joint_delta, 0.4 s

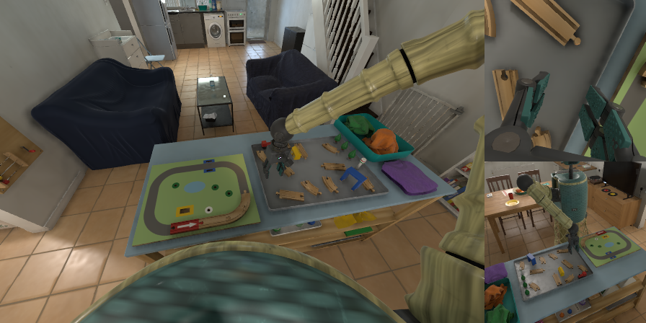R joints 130 23 35 121 -68 -43 52, 614 -94 80, 0 1 -100, -30 95 1, 56. Torso joints 572. Base. Camera 129 6 660, 68 6 -74, 9 -100 0

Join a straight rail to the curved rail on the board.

R464560500421499451277500 T501 B500500500
